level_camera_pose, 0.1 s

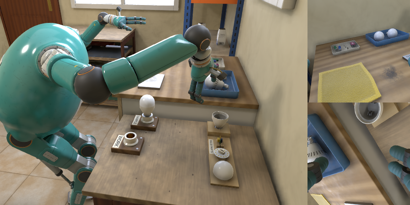R 183 350 744, 28 85 45, -61 52 -60, 79, tips 0 -49 145, 12 47 147, -12 47 147. L -96 252 1379, 87 7 -48, -48 15 -86, 126, tips 0 75 145, 12 -74 147, -12 -74 147. Base. Camera 538, 0 48 88, 100 0 0
R546588436528585545439552440079t500500500i500500500m500500500 L476563595587507452452515414126t500500500i500500500m500500500 B500500500

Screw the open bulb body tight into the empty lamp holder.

R549591436528589535477542412080t500499500
